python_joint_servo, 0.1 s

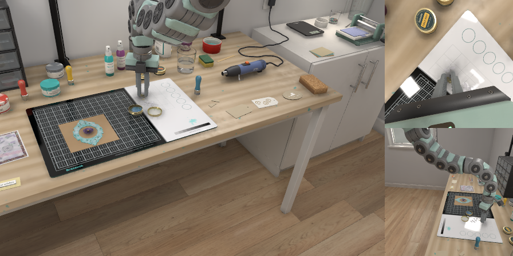R joints 23 6 -12 18 -23 -30 20, 565 -44 23, 0 1 -100, -57 -82 0, 14. Torso joints 473. Base. Camera -453 429 716, 65 -46 -60, -52 -85 7
arm.servo_j([0.398, 0.105, -0.213, 0.307, -0.399, -0.526, 0.347])
arm.gripper.move(0.014)
torso.move(0.473)
base.move(0.000, 0.000, 0.000)

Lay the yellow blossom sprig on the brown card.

arm.servo_j([0.398, 0.105, -0.213, 0.306, -0.400, -0.525, 0.349])
arm.gripper.move(0.013)
